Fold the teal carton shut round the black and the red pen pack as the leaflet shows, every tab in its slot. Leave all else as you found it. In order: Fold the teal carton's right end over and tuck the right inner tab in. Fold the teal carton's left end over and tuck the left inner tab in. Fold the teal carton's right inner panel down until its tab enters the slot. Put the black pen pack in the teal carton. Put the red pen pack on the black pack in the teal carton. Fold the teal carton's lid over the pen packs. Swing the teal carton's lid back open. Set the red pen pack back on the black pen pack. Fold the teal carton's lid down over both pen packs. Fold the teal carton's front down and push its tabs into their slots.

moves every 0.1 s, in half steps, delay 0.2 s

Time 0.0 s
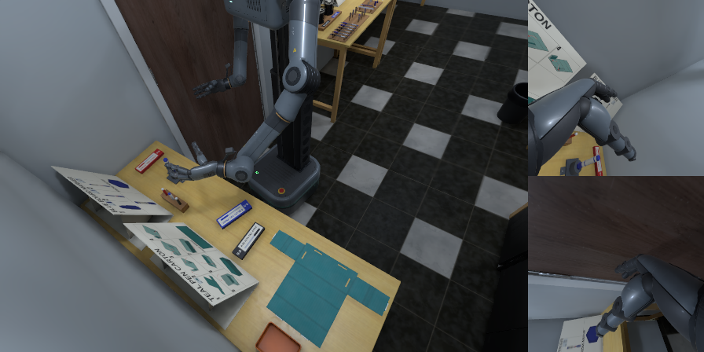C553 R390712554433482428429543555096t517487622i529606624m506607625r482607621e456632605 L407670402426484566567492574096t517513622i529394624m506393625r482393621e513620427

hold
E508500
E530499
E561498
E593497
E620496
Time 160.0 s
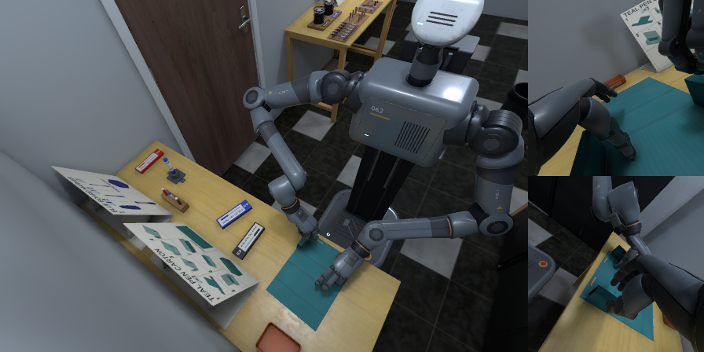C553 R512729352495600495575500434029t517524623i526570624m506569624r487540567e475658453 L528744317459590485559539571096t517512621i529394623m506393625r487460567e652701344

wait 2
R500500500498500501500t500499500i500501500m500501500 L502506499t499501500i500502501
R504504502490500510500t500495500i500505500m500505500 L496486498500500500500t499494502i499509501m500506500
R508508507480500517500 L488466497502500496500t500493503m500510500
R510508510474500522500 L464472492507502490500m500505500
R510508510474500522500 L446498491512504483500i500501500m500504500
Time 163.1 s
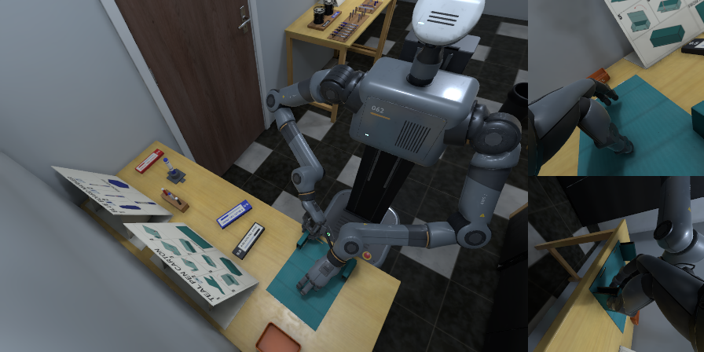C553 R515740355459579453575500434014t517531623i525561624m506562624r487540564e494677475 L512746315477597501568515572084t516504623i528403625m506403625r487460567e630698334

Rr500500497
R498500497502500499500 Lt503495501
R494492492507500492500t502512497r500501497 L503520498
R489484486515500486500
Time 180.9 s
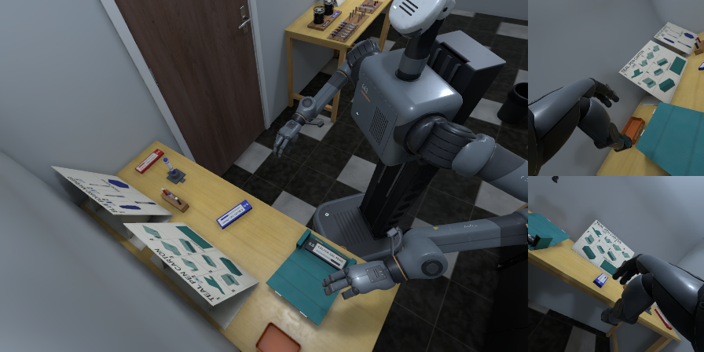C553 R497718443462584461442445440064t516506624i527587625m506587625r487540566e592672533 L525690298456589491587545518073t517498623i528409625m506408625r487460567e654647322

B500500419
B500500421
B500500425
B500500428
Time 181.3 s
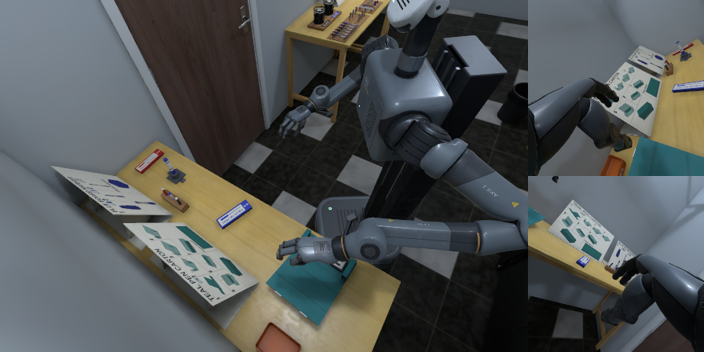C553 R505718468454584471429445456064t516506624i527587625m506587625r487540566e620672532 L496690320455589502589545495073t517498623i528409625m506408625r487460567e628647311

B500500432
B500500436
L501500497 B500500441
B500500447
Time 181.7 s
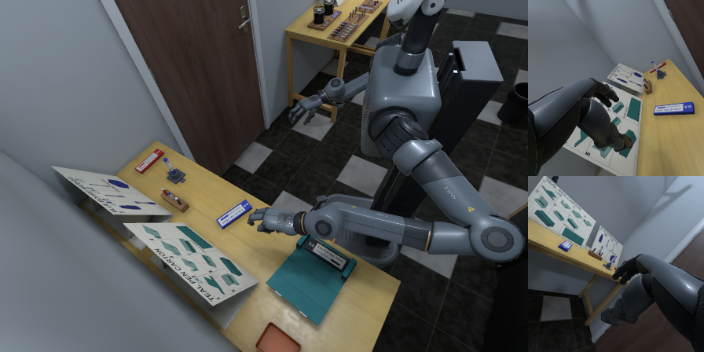C553 R518718488448584482421445473064t516506624i527587625m506587625r487540566e644672524 L476690345456589512586545476073t517498623i528409625m506408625r487460567e603647307

B500500453
B500500459
R499500498 B500500465
B500500472
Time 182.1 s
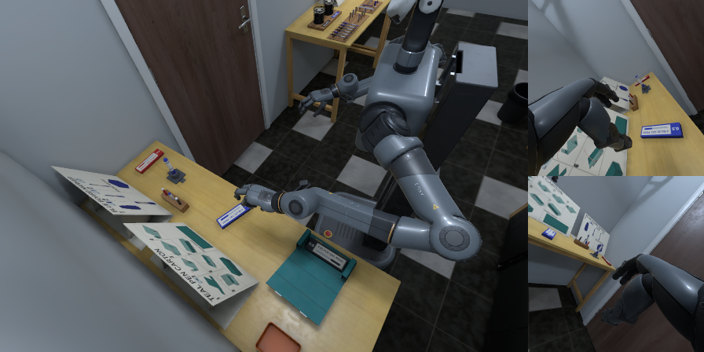C553 R529718499446584490418445485064t516506624i527587625m506587625r487540566e661672515 L467690364459589519581545463073t517498623i528409625m506408625r487460567e584647308

L502498499 B500500478
B500500485
R499500498 L501500497 B500500493
B502500499
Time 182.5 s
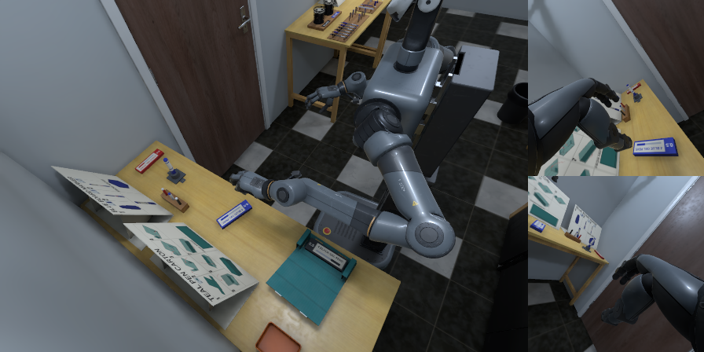C553 R538718506446584496416445494064t516506624i527587625m506587625r487540567e669672509 L461690379461589523577545454073t517498623i528409625m506408625r487460567e574647310

B507500501
B515500501
B523500500
B531500500
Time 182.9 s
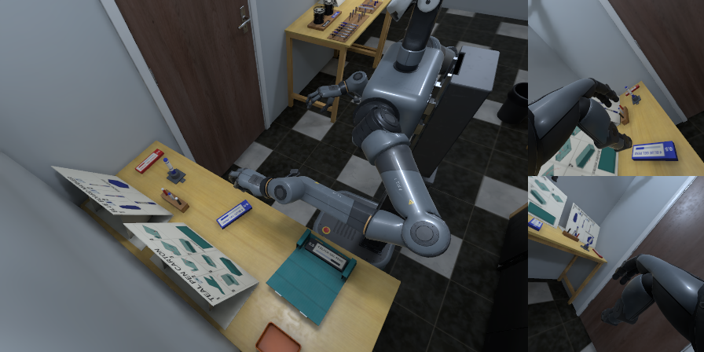C553 R538717507445584497416445495064t516506624i527587625m506587625r487540566e669672509 L460690381461589524576546454073t517498623i528409625m506408625r487460567e571647311

B538500500
B545500500
B551500500
B555500500
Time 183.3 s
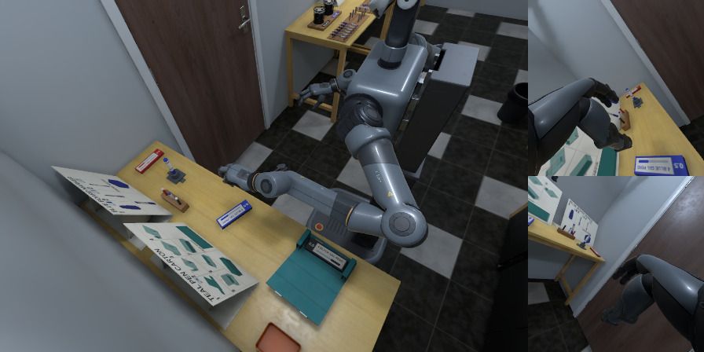C553 R527717514445584497416445495064t516506624i527587625m506587625r487540566e658672516 L449690388461589524576546453073t517498623i528409625m506408625r487460567e560647318

B560500500
B564500500
B567500500
B568500500
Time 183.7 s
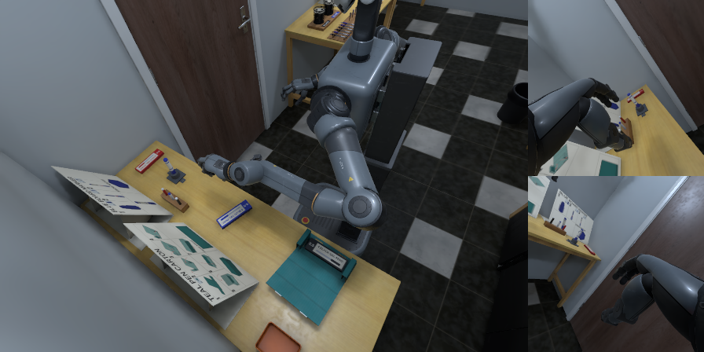C553 R506717527445584497416445495064t516506624i527587625m506587625r487540566e637672529 L428690401461589524576546453073t517498623i528409625m506408625r487460567e539647331

B570500500
B570500500
B569500500
B566500500
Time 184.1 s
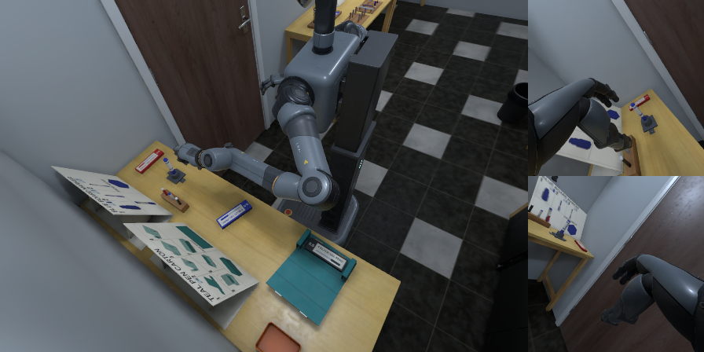C553 R480718543446584497416445495064t516506624i527587625m506587625r487540566e611672544 L402690416461589524576545453073t517498623i528409625m506408625r487460567e513647346

B564500500
B560500500
B556500500
B550500500
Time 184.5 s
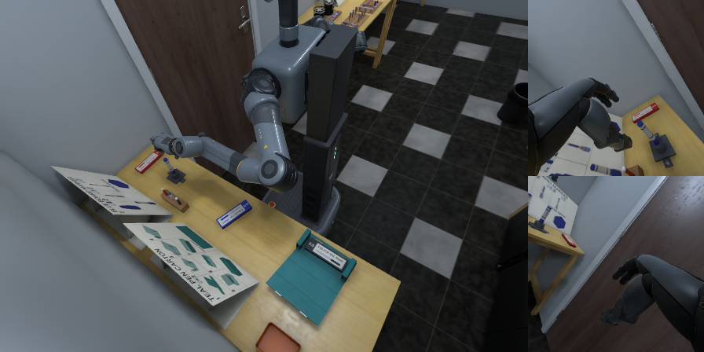C553 R454718558446584497416446496064t516506624i527587625m506587625r487540566e586672560 L376690432461589524576545453073t517498623i528409625m506408625r487460567e488647362

B545500500
B538500500
B530500500
B523500499
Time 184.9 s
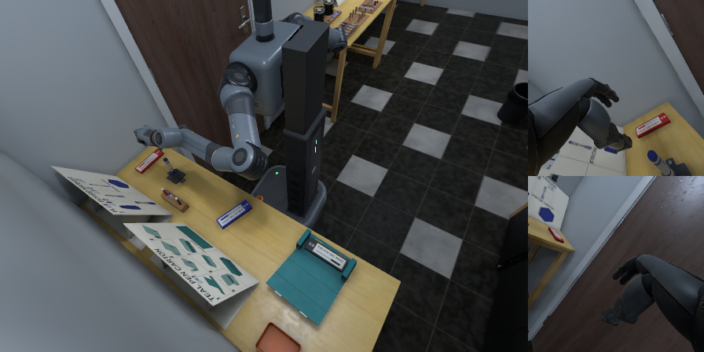C553 R435718570446584497416446496064t516506624i527587625m506587625r487540566e566672572 L357690444461589524576545453073t517498623i528409625m506408625r487460567e469647374

B516500500
B508500500
hold
hold
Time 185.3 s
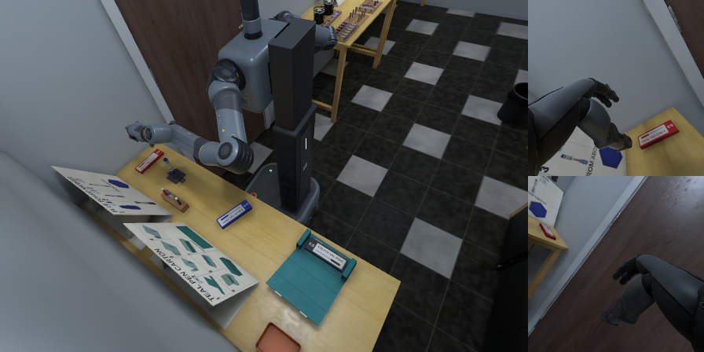C553 R426718575446584497416446496064t516506624i527587625m506587625r487540566e557671577 L348690449461589524576545453073t517498623i528409625m506408625r487460567e459647379

hold
hold
hold
L473538517495502489500
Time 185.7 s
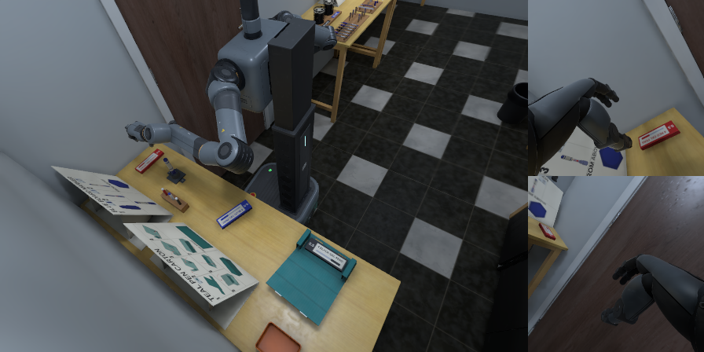C553 R426717576445584497416445496064t516506624i527587625m506587625r487540566e557672578 L348690450461589524576546453073t517498623i528409625m506408625r487460567e459647379

L449576536489506476500
L436588541487506473500
L436588542485506474500
L442582540486506475500
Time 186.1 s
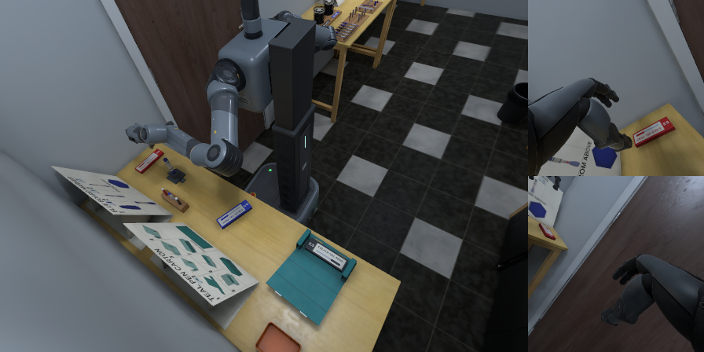C553 R426717576445584497416445496064t516506624i527587625m506587625r487540566e557672578 L343698453470593521578537450073t517498623i528409625m506408625r487460567e446648378

L447576537487506477500
L450572533489504479500
L449568528490502480500e415530546
L455560527491504482500e442558543
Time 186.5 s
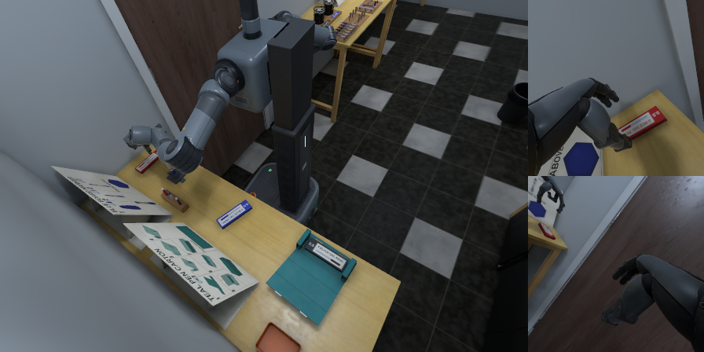C553 R425718576446584497416446496064t516506624i527587625m506587625r487540567e557671578 L332715461487598513581518444073t517498623i528409625m506408625r487460567e417645384

L477536520495504489500e470544527
hold
hold
hold
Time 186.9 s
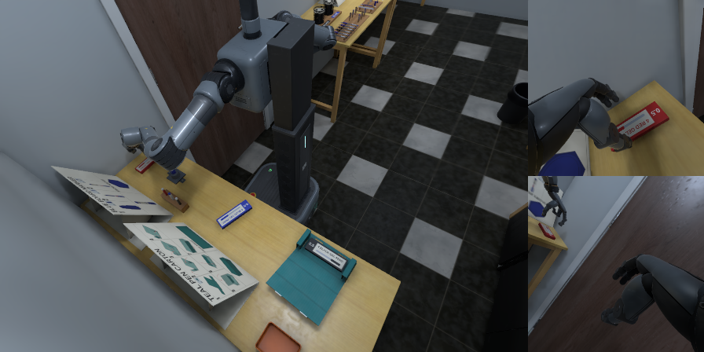C553 R425718576446584497416446496064t516506624i527587625m506587625r487540567e557671578 L322730467502600505581501441073t517498623i528409625m506408625r487460567e403652392

hold
hold
L499500503
L499500503
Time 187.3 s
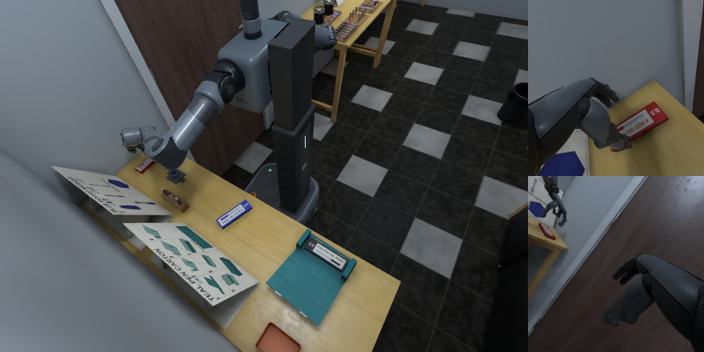C553 R426718576445584497416445496064t516506624i527587625m506587625r487540566e557672578 L322730467502600505581502441073t517498623i528409625m506408625r487460567e403653392

hold
hold
L500526500t500497500i500503500m500503500
L498550501500498500500t500495500i500501500m500502500
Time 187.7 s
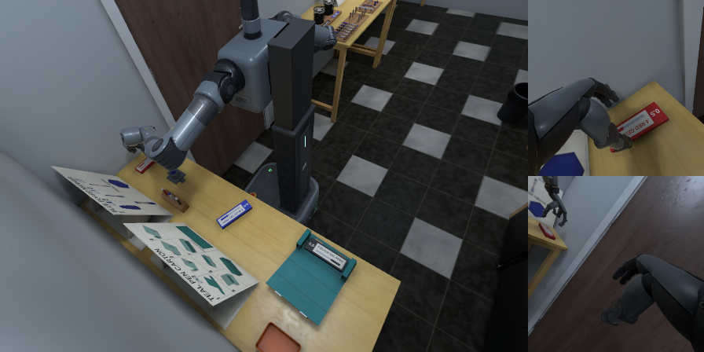C553 R426718576446584497416445496064t516506624i527587625m506587625r487540566e557672578 L322730467502600505581502441073t517498623i528409625m506408625r487460567e403653392

L498556501t500489500i500504500m500505499r500500498
L498550501t500498500i500501500m500501500r500500499
L500542500t500503500i500501500r500500501
L498534501r500500501
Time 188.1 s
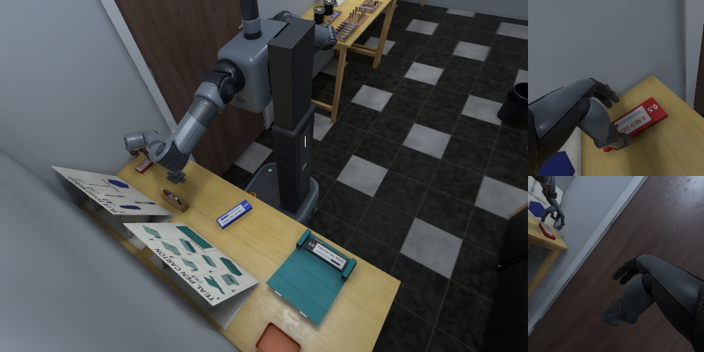C553 R426718576446584497416445496064t516506624i527587625m506587625r487540566e557672578 L322737467502600505581502442067t517494623i527410625m506411625r487460567e403660394

L498528501
L500524500t500501500
L502516499
hold
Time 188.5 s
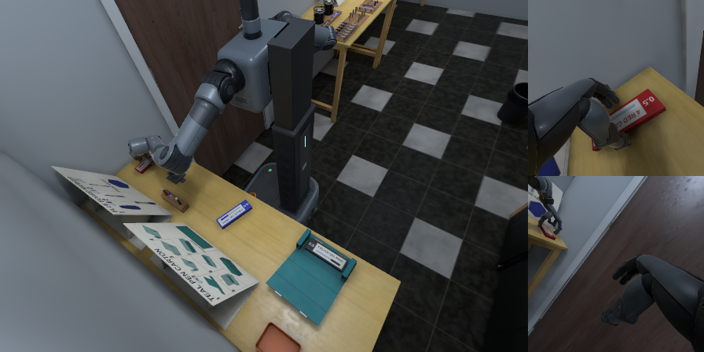C553 R426718576446584497416445496064t516506624i527587625m506587625r487540567e557672578 L321746467502600505581502442066t517495623i527412625m506412625r487460567e404666397

hold
Lt500494500i500505500m500506500
Lt500488500i499511500m500511500
Lt500487500i499511500m500512500
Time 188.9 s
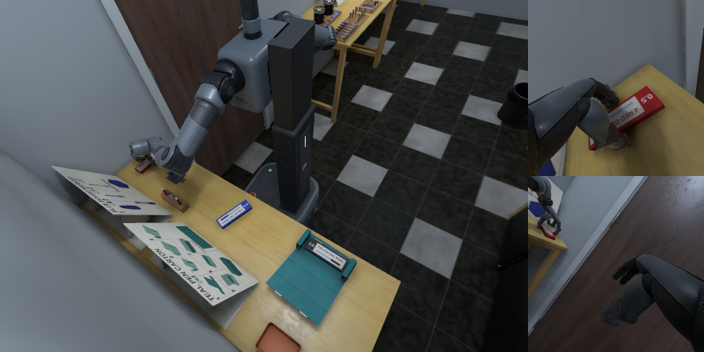C553 R426718576446584497416445496064t516506624i527587625m506587625r487540566e557672578 L321748467502600505581502442066t517495623i527412625m506412625r487460567e404667397

Lt500493500i499506500m500507500
Lt501495500i500501500m500501500r500500499
Lt501490499i500503499m500502499r500500497
Lt501487498i500505499m500504498
Lr500500497
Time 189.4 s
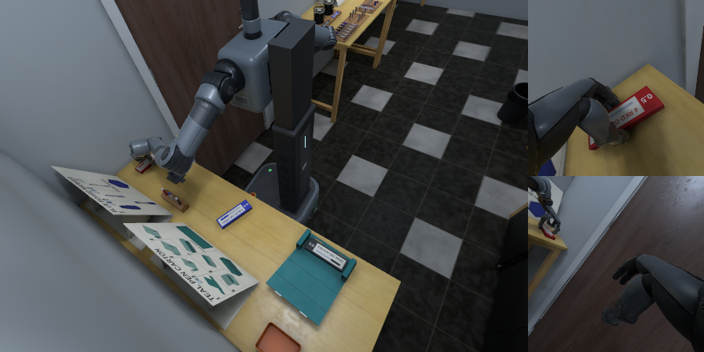C553 R426718576445584497416445496064t516506624i527587625m506587625r487540566e557672578 L322748467502600505581502442048t517487624i526422625m506422625r487460566e404667397

Lt501486498i499507499m500507499r500500497
Lr500500497
Lr500500497
Lr500500497
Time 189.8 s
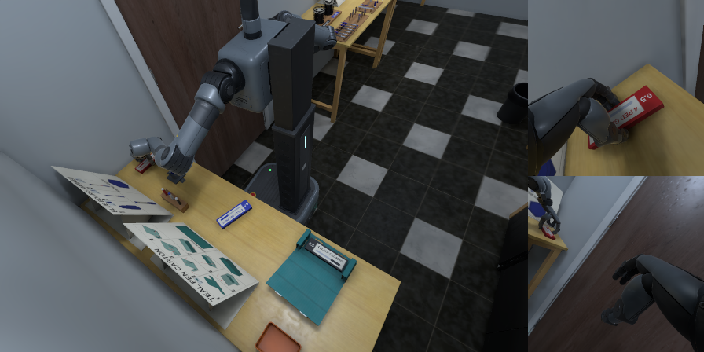C553 R426718576445584497416445496064t516506624i527587625m506587625r487540566e557672578 L322748467502600505581501442045t517485623i526423624m506423624r487460562e404667397

L498498501
L498490501r500499498
L498476501
L500462500
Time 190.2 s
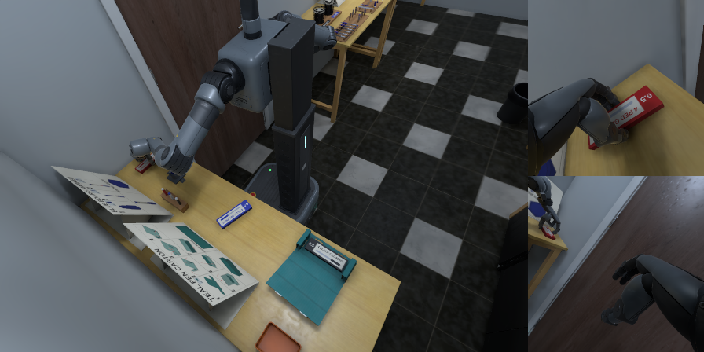C553 R426718576446584497416445496064t516506624i527587625m506587625r487540566e557672578 L322748467502600505581501442045t517485623i526423624m506423624r487460559e404667397

L502448499r500499499
L500436500
L501446502
L501474502
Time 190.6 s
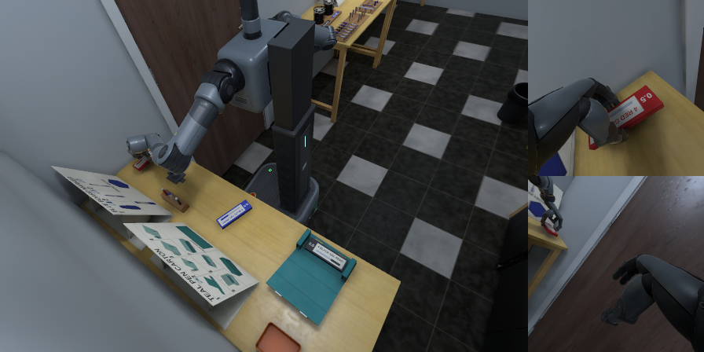C553 R426718576446584497416445496064t516506624i527587625m506587625r487540566e557672578 L321742467502600505581502442045t517485623i526423624m506423624r487459558e404662395

L500494500
hold
hold
hold
